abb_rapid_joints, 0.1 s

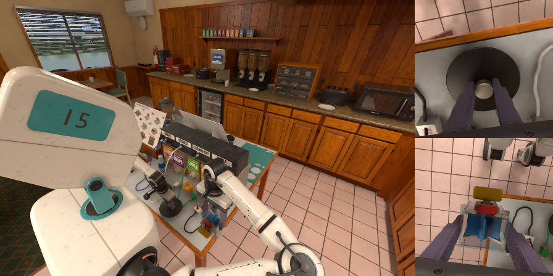R joints 101 47 -78 123 -72 102 -101, 346 -172 277, 0 0 -100, 0 100 0, 71. L joints 86 45 -113 123 -120 69 -94, 392 172 32, 20 0 -98, 1 100 0, 31. Torso joints 394. Base. Camera 10 -413 900, 66 54 -52, 63 -77 1
T_ROB_R: MoveAbsJ [101.4,47.1,-78.5,122.9,-72.1,102.2,-101.4], vmax, fine, tool0;
T_ROB_R: g_MoveTo 71.3;
T_ROB_L: MoveAbsJ [85.6,44.9,-112.9,123.0,-119.9,69.1,-94.4], vmax, fine, tool0;
T_ROB_L: g_MoveTo 30.7;
Set_torso [393.5];
Set_base [0.0,0.0,0.0];

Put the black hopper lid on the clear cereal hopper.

T_ROB_R: MoveAbsJ [101.5,47.1,-78.4,122.9,-72.1,102.2,-101.3], vmax, fine, tool0;
T_ROB_R: g_MoveTo 61.4;
T_ROB_L: MoveAbsJ [89.4,46.3,-110.6,125.7,-115.3,71.9,-95.6], vmax, fine, tool0;
T_ROB_L: g_MoveTo 20.7;
